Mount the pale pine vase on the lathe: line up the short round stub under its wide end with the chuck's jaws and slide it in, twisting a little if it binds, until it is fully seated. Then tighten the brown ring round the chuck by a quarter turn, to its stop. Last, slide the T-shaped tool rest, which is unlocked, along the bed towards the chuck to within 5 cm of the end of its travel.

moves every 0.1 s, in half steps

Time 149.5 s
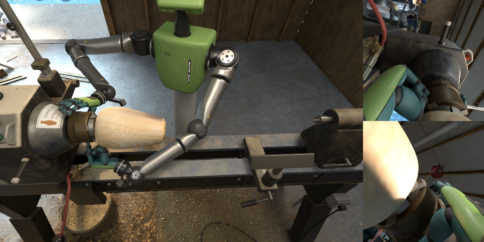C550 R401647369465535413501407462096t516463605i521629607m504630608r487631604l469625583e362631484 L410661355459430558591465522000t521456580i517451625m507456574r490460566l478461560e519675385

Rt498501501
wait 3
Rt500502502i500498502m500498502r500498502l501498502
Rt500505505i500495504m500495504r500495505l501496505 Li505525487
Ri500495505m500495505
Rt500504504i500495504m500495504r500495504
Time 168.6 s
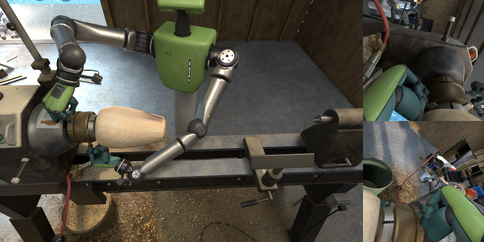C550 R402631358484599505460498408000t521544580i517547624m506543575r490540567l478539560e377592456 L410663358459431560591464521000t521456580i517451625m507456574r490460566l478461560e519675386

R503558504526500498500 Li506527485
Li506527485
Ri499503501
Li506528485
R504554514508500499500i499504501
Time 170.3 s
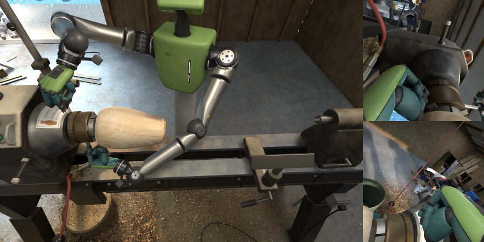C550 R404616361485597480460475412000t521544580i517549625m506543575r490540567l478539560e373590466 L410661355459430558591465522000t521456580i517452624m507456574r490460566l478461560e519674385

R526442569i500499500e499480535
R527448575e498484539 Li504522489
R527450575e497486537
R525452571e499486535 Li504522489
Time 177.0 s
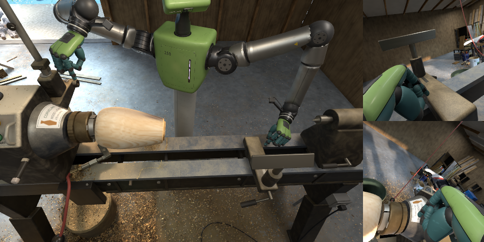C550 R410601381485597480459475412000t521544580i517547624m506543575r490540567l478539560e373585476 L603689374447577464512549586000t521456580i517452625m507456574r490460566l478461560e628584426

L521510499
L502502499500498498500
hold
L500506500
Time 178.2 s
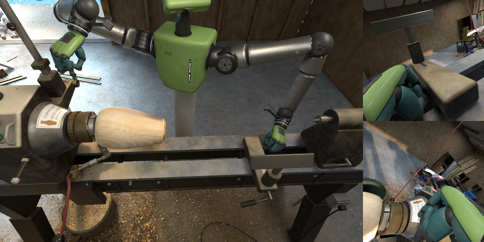C550 R411601381484597480459475412000t521544580i517547624m506543575r490540567l478539560e373585476 L601701374452581466513545588000t521456580i517452625m507456574r490460566l478461560e632593424

L424498500499510506500
L412498499499514506500
L400498498497516505500
L389498497497518505500
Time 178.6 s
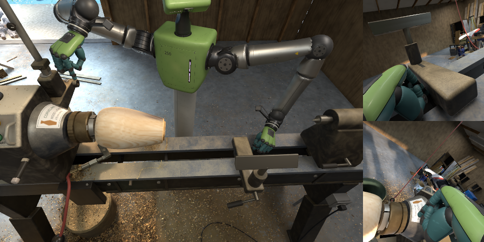C550 R411601381484597480459475412000t521544580i517547624m506543575r490540567l478539560e373585476 L585702373448579469519546587000t521456580i517452625m507456574r490460566l478461560e633596423

L383498498499518506500i500501500
L383496498499518506500
L385496498497518505500
L383496498496518507500
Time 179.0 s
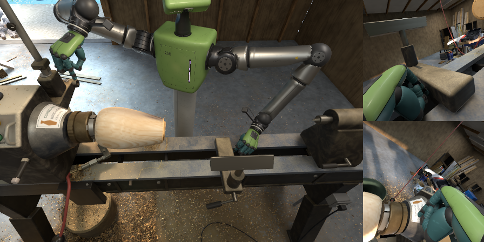C550 R411601381484597480459475412000t521544580i517547624m506543575r490540567l478539560e373585476 L563701372442577474528548583000t521456580i517453624m507456574r490460566l478461560e635604421

L385496500498518508500
L385496500499518506500i500499500
L385496500499518506500
L385498498499518506500i500498501
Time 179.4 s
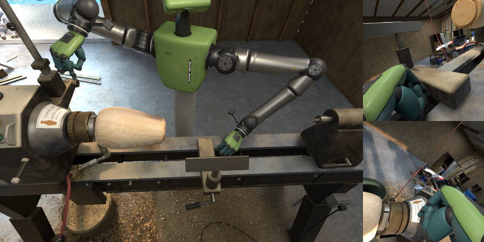C550 R411601381484597480459475412000t521544580i517547624m506543575r490540567l478539560e373585476 L540701371437575480536551578000t521456580i518457622m507456574r490460566l478461560e636618417

L385498498499518506500
L385498500499518506500
L385496500498516508500i499494503
L385496500498516508500i499493503
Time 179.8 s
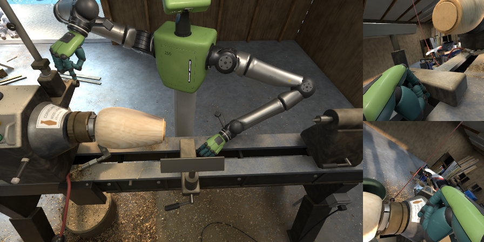C550 R411601381484597480459475412000t521544580i517547624m506543575r490540567l478539560e373585476 L518701370433573488544553573000t521456580i518459622m507456574r490460566l478461560e632638411

L385496498499516506500i499492503
L385496498499518506500i498491503e441584446
L385496500499518506500i498488504e433572438
L387496499499516506500i498486505e427560438
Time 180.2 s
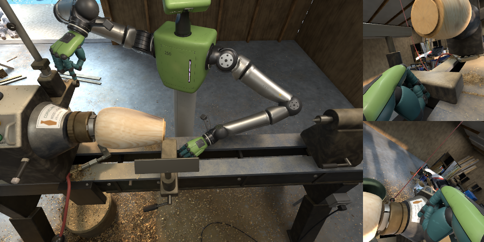C550 R411601381484597480459475412000t521544580i517547624m506543575r490540567l478539560e373585476 L495701370429571495551555566000t521457580i518459622m507456574r490460566l478461560e621655400

L395496499500514506500i497485505e428548443
L409496500500512506500i497485505e434536451
L426496500499510506500
L438496499499508504500
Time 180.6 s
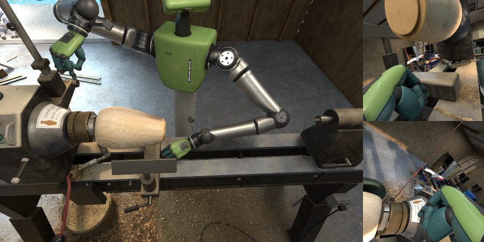C550 R411601381484597480459475412000t521544580i517547624m506543575r490540567l478539560e373585476 L477701369427568502555557561000t521456580i518456623m507456574r490460566l478461560e608663390

L449496500499506504500i497485504
L459496500500506502500i497483504
L473496501
L485496500500500502500i497483504
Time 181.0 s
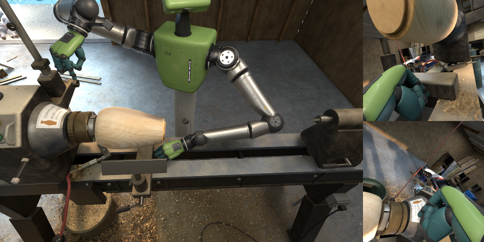C550 R411601381484597480459475412000t521544580i517547624m506543575r490540567l478539560e373585476 L470701369427568505557558558000t521456580i518455624m507456574r490460566l478461560e602664386

hold
Li497483504
Li497483504
L490496500i497482504
L484496500i497482504
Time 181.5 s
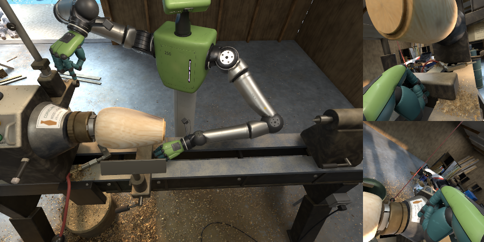C550 R411601381484597480459475412000t521544580i517547624m506543575r490540567l478539560e373585476 L470701369426568504557558558000t521456580i518455624m507456574r490460566l478461560e602664386

L480494499i497481504
L480494499i497480504
L480494499
L480496499i497480504
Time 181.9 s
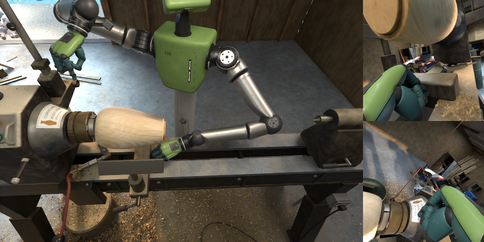C550 R411601381484597480459475412000t521544580i517547624m506543575r490540567l478539560e373585476 L467701369426568504557558558000t521456580i518454624m507456574r490460566l478461560e599664385

L479496501i497479504
L479496501
L480496499i497479504
L480494499i497479504
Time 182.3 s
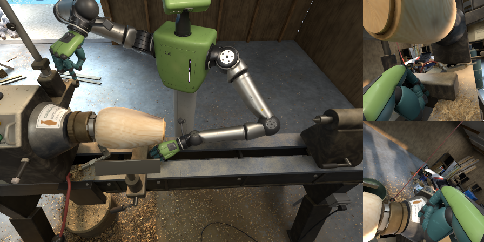C550 R411601381484597480459475412000t521544580i517547624m506543575r490540567l478539560e373585476 L465701369426568504557558558000t521456580i517453624m507456574r490460566l478461560e597665383

L480494499
L498500500500500500500i497477505
L501500502
Li497477504
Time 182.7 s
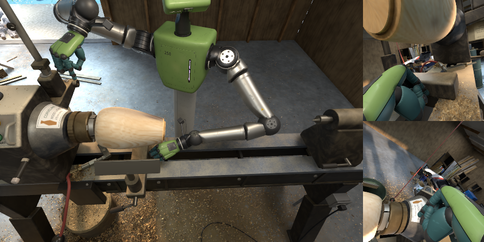C550 R411601381484597480459475412000t521544580i517547624m506543575r490540567l478539560e373585476 L465701369427568504557558558000t521456580i517451625m507456574r490460566l478461560e597664383

Li497478504
hold
L492496498i497480503
Li497481503
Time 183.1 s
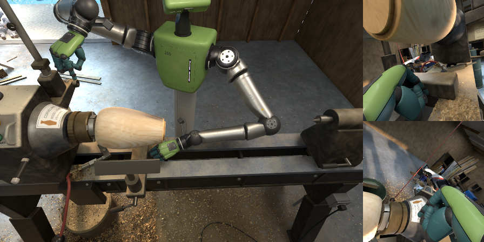C550 R411601381484597480459475412000t521544580i517547624m506543575r490540567l478539560e373585476 L465700369427568504557558558000t521456580i517449625m507456574r490460566l478461560e597664383

L510496500501500502500
L535496500i497483504
L564496499500496502500
L587492499500494500500i501510499
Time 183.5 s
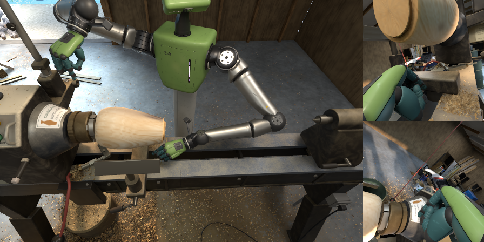C550 R410601381485597480459475412000t521544580i517547624m506543575r490540567l478539560e373585476 L475699369426567503556558559000t521456580i514433628m507456574r490460566l478461560e604663388

L598484494500490498500i503518497
L598476485501486496500i502515497
L594466478501484494500i501509498
L589454473501484494500
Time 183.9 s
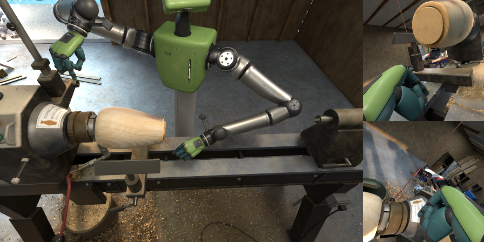C550 R411601381485597480459475412000t521544580i517547624m506543575r490540567l478539560e373585476 L496693365428570496551556566000t521456580i517451625m507456574r490460566l478461560e621651398

L580448470503486497500
L574444469503486497500
L558448473500490498500
L538456479500494498500
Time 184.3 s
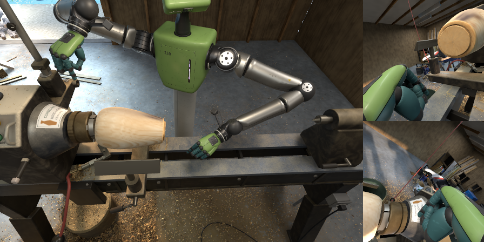C550 R410601381485597480459475412000t521544580i517547624m506543575r490540567l478539560e373585476 L511682359430571491546554571000t521456580i517452625m507456574r490460566l478461560e630636407

L520474486
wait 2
L500500500
hold
Lt500500501i500499500
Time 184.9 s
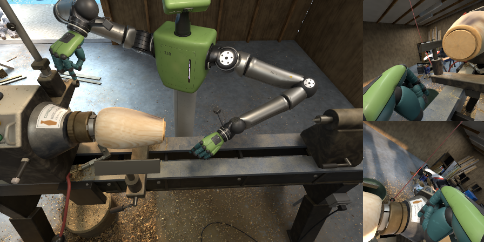C550 R410601381484597480459475412000t521544580i517547624m506543575r490540567l478539560e373585476 L512679358431572490546553571000t521456580i517452625m507456574r490460566l478461560e632633409

Lt499500512i499488503m499500507r500501502
Lt497511532i500474505m498492528r500501518l501502508
Lt495536541i501455501m498466545r499486543l500496531
Lt495554529i503459498m498442540r498453551l496468547
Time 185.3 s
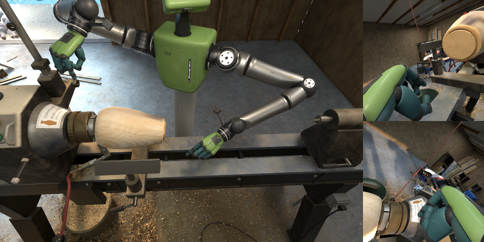C550 R410601381484597480459475412000t521544580i517547624m506543575r490540567l478539560e373585476 L512679358431572490546553571036t517478620i517417629m504436615r489455601l476463583e632633409

Li504473496m500449520r498440534l496434531
Li503483496m500474503r499455511l496445510
Lt500508498m500490499r500479499
Lt500503499i501494498r500488498l499490495
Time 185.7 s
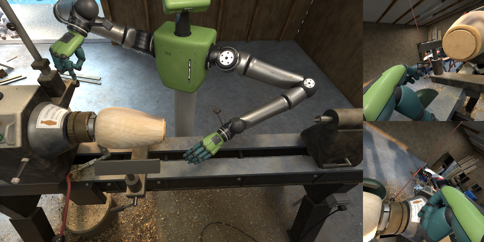C550 R410601381484597480459475412000t521544580i517547624m506543575r490540567l478539560e373585476 L512679358431572490546553571096t515511623i521395624m504396625r488399622l473401605e632633409

Ll499494497
hold
hold
Rt500500504i499505502m500500501
Rt499496522i499516504m499501515r500498507l501499502
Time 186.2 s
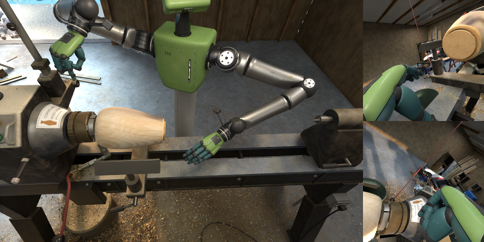C550 R410601381484597480459475412000t521544583i517551625m506543576r490540567l478539560e373585476 L512679358431572490546553571096t515512623i521394624m504394625r488393621l472396602e632633409

Rt496476540i500536504m498519538r499505531l501498520
Rt495453537i503544500m498550546r498536552l498516542
Rt496452519i503539496m499558531r497564544l492549543
Rm500543510r499558520l494561521
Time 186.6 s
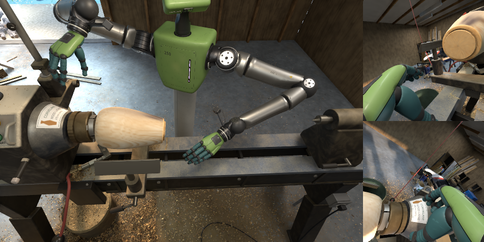C550 R410601381485597480459475412084t516498625i519598626m504595626r487587624l473570609e373585476 L512679358431572490546553571096t515512623i521394624m504394625r488393621l472396602e632633409

Rt499485498i503512497m500519500r500527502l496547499
Rr500511498l501519495
Rl501506497
Ri500501500l500503498
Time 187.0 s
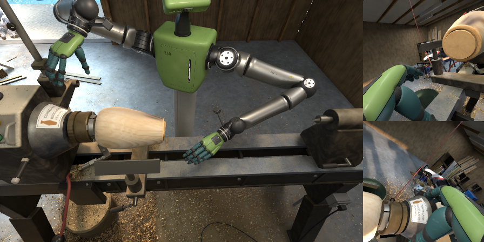C550 R410601381484597480459475412096t515488623i521605624m504606625r487606622l472601604e373585476 L512679358431572490546553571096t515512623i521394624m504394625r488393621l472396602e632633409

hold
hold
hold
hold
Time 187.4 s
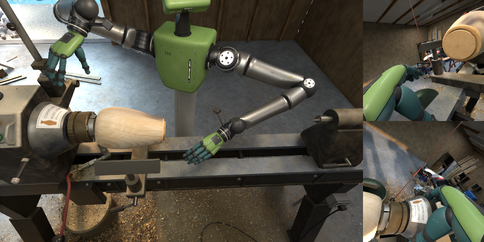C550 R410601381484597480459475412096t515488623i521604625m504606625r487607622l472601604e373585476 L512679358431572490546553571096t515512623i521394624m504394625r488393621l472396602e632633409

hold
hold
